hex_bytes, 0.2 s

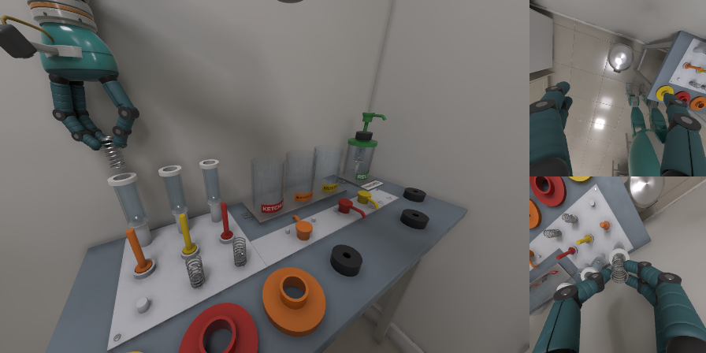R -262 62 297, 1 100 -1, -100 1 -1, 16, tips 0 -16 145, 12 16 147, -12 17 146. L -475 -75 -24, 0 100 0, 71 0 70, 126, tips 0 75 145, 12 -74 147, -12 -74 147. Base. Head -45 24. Camera 294, 0 41 91, 100 0 0

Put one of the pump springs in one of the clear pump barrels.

7F780C8487F27E981BFDA800800800800800800800800800800800800800800800000800800800800800800800800800800800800800800
